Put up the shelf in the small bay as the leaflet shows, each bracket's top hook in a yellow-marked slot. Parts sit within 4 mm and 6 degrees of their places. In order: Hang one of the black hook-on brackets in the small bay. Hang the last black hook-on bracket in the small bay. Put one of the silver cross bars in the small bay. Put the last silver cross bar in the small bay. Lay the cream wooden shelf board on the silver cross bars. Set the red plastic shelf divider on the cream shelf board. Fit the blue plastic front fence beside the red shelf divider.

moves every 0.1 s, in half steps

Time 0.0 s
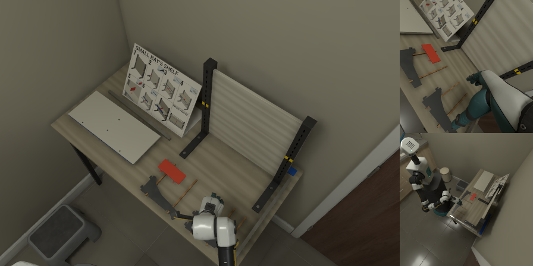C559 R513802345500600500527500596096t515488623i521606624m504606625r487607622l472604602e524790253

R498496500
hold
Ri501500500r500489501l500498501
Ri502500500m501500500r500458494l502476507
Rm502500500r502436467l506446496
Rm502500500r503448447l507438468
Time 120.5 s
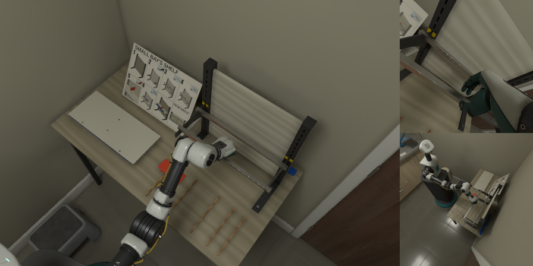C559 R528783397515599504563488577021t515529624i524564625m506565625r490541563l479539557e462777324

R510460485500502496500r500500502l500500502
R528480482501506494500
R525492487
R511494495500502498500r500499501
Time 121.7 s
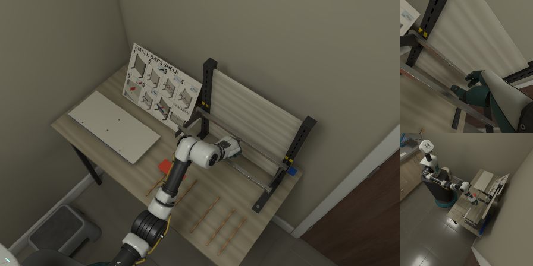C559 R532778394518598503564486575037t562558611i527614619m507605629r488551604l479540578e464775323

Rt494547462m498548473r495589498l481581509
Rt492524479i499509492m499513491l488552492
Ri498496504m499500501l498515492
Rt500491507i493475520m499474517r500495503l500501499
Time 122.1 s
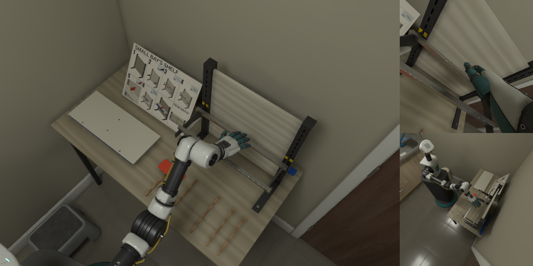C559 R532778394518598503564486575027t561601575i526639601m505648608r483639603l460615593e464775323

Rt493477513i491444527m499425512r502454518l502481509
Rt481464512i492420519m501405482r505412498l511441503
Rt468457501i497435507m502424455r507413461l516427476
Rt471465494i500464498r505448446l513446459
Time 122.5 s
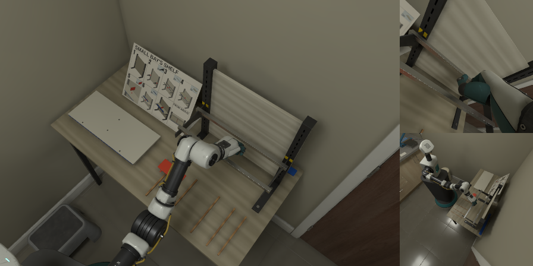C559 R532778394518598503564486575000t543568588i516564628m505552599r488554604l469558597e464775323

Rt479477493i501488498m501492480l508480465
Rt491491497m501498493l504498487
Rt497498497i500496499m500500495l501500495
Rt498498498i500496499l500501497 B501500503
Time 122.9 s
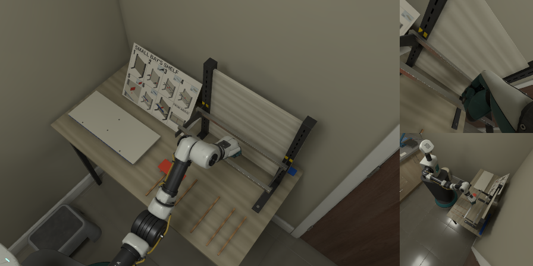C559 R532778394518598503564486575000t523546582i517552626m506543577r490541566l478538563e464775323

Rl500501497 B502499510
Rm500500499 B504499519
B505499529
Ri500499500 B507498539
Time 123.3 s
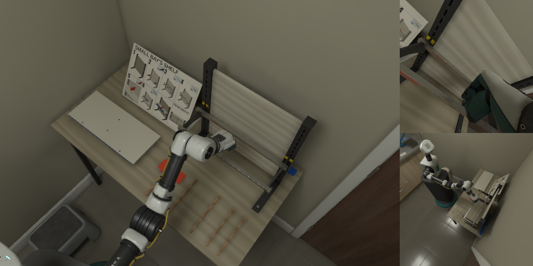C559 R526778403518598504560486579000t521544581i517549625m506544575r490541566l478539560e461775329

B509497548
B511497556
B512497563
B513497568
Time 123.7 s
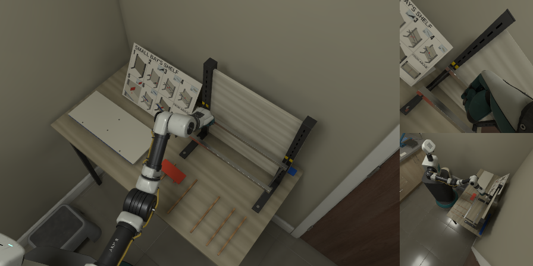C559 R505778430517598507547486587000t521544580i517547624m506544574r490541566l478539560e453775346

R496494499 B514497573
B515497577
B516497581
B516497582
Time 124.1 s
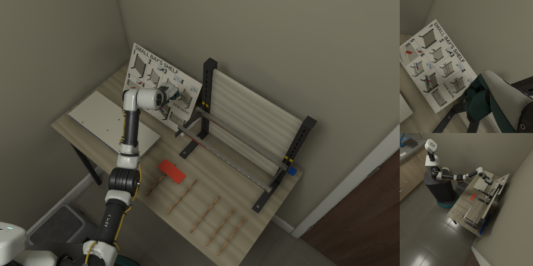C559 R468778460515598511526486596000t521544580i517547624m506544574r490541566l478539560e436774367

B516497583
B516496581
B515496579
B514497576
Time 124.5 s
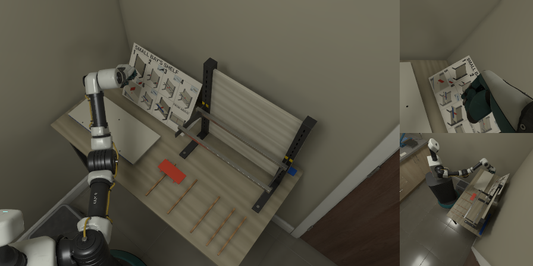C559 R422778483512598514502486599000t521544580i517547624m506544574r490541566l478539560e414774384

B514497572
B513497564
B511498558
B510498551
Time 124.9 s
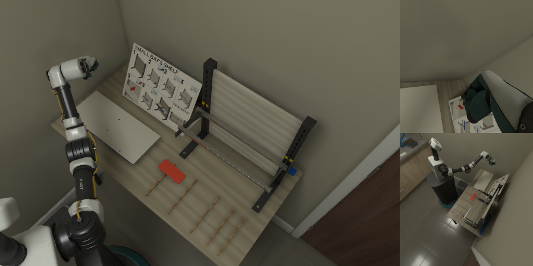C559 R386778492509598516485486598000t521544580i517547624m506544574r490541566l478539560e393775394

B508498543
B506498532
B504499523
B503499514
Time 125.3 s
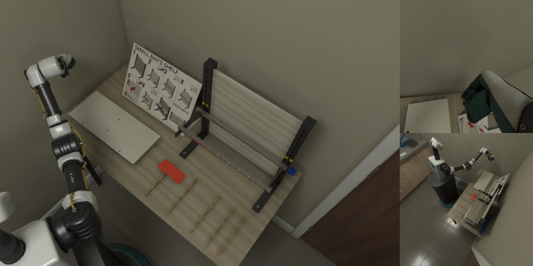C559 R360778494507598517473486595000t521544580i517547624m506544574r490541566l478539560e381775397

hold
hold
hold
hold
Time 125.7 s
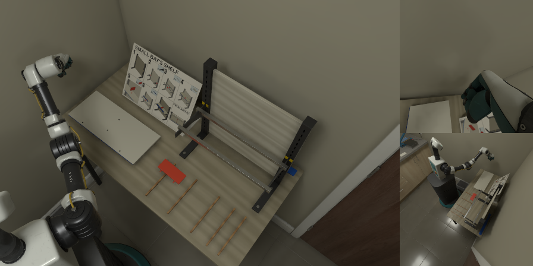C559 R358777494507598517472486595000t521544580i517547624m506544574r490541566l478539560e380775398

hold
R520516499500504496500
R542540501497508490500
R571566503496512486500
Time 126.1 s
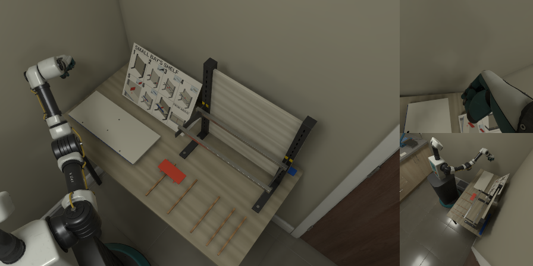C559 R362781494510598516474487596000t521544580i517547624m506544574r490541566l478539560e382777398

R585578503496516484500
R595588504496518482500
R597590502496518480500
R595590502496516480500
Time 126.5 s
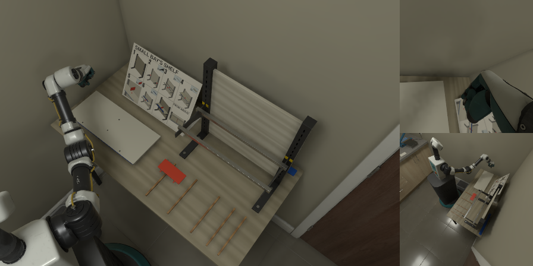C559 R381799495523597511484493598000t521544580i517547624m506544574r490541566l478539560e391788397

R597592500496516480500
R597594500496516480500
R595596498496514482500
R586598497498514484500
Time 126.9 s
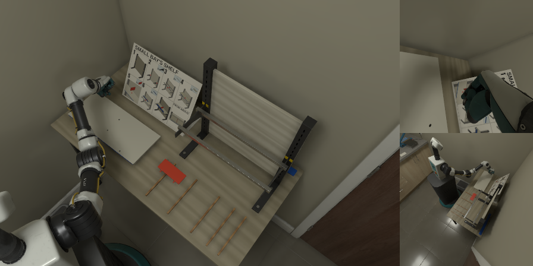C559 R401818496536593504494498600000t521544580i517547624m506544574r490541566l478539560e400797395

R576594495498512486500
R552582496499508490500
R530566496499504494500
R511552495
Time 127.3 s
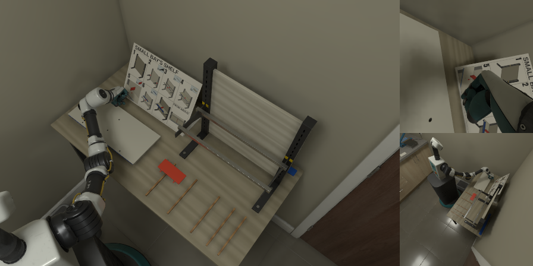C559 R413836495543590501500500600000t521544580i517547624m506544574r490541566l478539560e405802393

R501536496
R498520496
hold
hold
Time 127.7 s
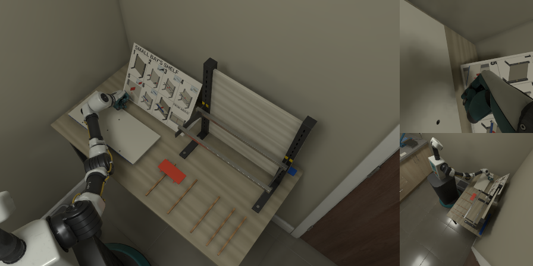C559 R413842495543590501500499600000t521544580i517547624m506544574r490541566l478539560e405804392

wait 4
R500494498
hold
hold
hold
R502506498
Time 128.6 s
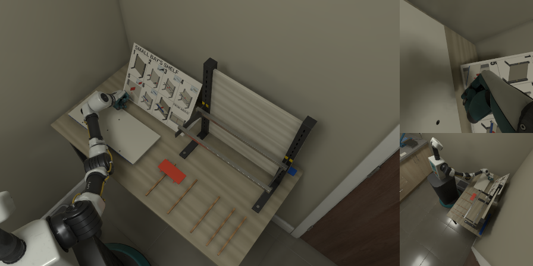C559 R413842495543590501500499600000t521544580i517547624m506544574r490541566l478539560e405803392

R502516498
R500520496
R500516496
R500512496
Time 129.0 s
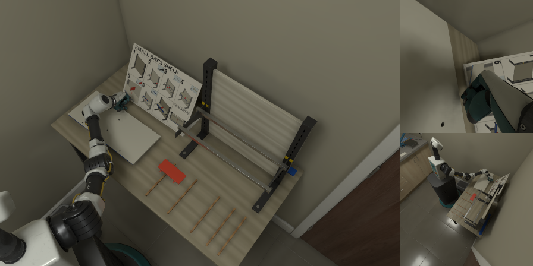C559 R413846495543590501500499600000t521544580i517547624m506544574r490541566l478539560e405804392

R499510494
R489504479
R481498462
R476496451
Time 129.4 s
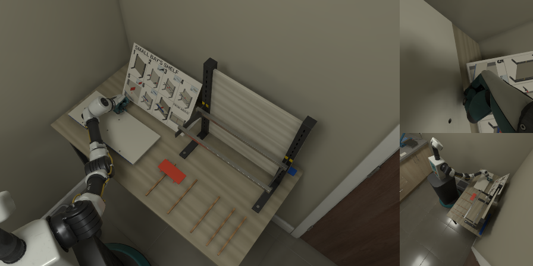C559 R412847493543590501500499600000t521544580i517548625m506544574r490541566l478539560e406807389

R473496445
R473496443
R473496445i501497499
R475498445i501496499
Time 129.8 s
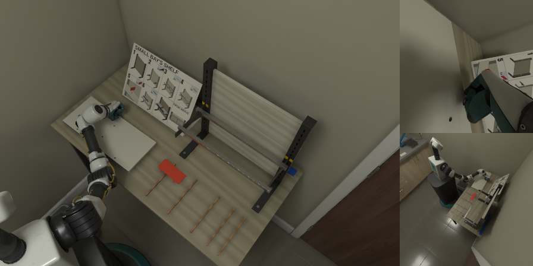C559 R406847482543590501500499600000t521544580i517550625m506544574r490541566l478539560e407816381

R475498447
R475498445i500496499
R475496447i500495498
R473498449i501494498
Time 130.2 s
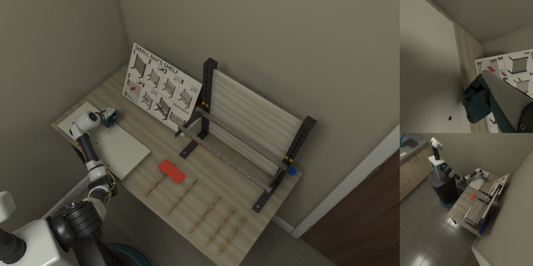C559 R402847472543590501500499600000t521544580i517550625m506544574r490541566l478539560e407822374

R476496451i501495498
R478496456
R481496462
R486496471
